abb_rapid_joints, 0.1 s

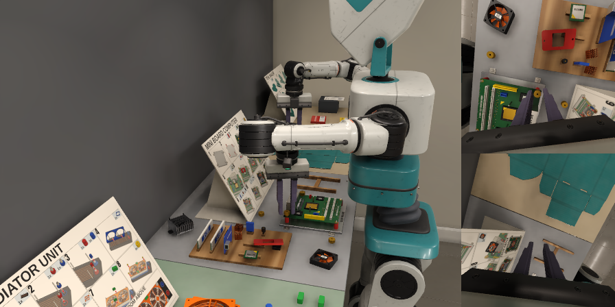R joints 98 71 -88 122 -83 96 128, 370 -310 169, 0 0 -100, -97 -23 0, 26. L joints 94 28 -107 124 84 -75 27, 318 79 53, 0 0 -100, 94 34 0, 27. Torso joints 401. Base. Camera 82 1303 722, 30 -88 -36, -95 -31 -3
T_ROB_R: MoveAbsJ [97.6,71.4,-88.1,121.8,-83.1,96.4,127.6], vmax, fine, tool0;
T_ROB_R: g_MoveTo 26.4;
T_ROB_L: MoveAbsJ [94.3,27.9,-107.5,124.4,84.4,-75.0,26.7], vmax, fine, tool0;
T_ROB_L: g_MoveTo 26.9;
Set_torso [400.7];
Set_base [0.0,0.0,0.0];

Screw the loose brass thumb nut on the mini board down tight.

T_ROB_R: MoveAbsJ [97.5,71.4,-88.2,121.9,-83.1,96.4,127.6], vmax, fine, tool0;
T_ROB_R: g_MoveTo 26.0;
T_ROB_L: MoveAbsJ [92.6,28.4,-105.9,124.5,83.4,-76.5,55.6], vmax, fine, tool0;
